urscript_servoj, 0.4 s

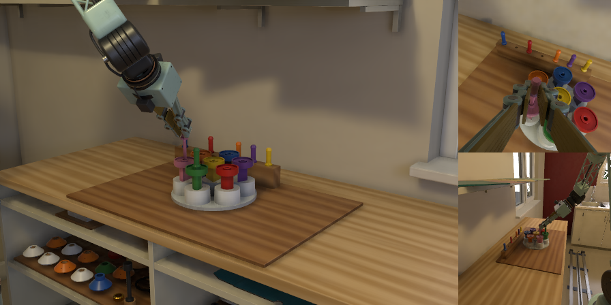R joints 70 20 123 63 54 -132, 464 -484 1085, 70 19 -69, 26 -96 0, 13. Torso joints 43. Base. Camera -573 -1493 1423, 75 61 -27, 63 -78 0
servoj([1.2229, 0.3458, 2.1461, 1.0930, 0.9438, -2.3006])
rq_move(236)
set_torso([0.043])
set_base([0.000, 0.000, 0.0000])

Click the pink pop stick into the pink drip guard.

servoj([1.2195, 0.3962, 2.1821, 1.1497, 0.8965, -2.3966])
rq_move(255)
set_base([0.000, 0.000, 0.0001])
